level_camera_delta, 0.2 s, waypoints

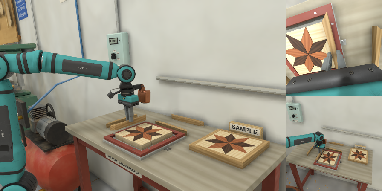R -92 361 1089, 0 100 0, -63 0 77, 16. Camera 1291, -2 22 97, 100 7 0

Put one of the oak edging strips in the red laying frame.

R494502498500496500484
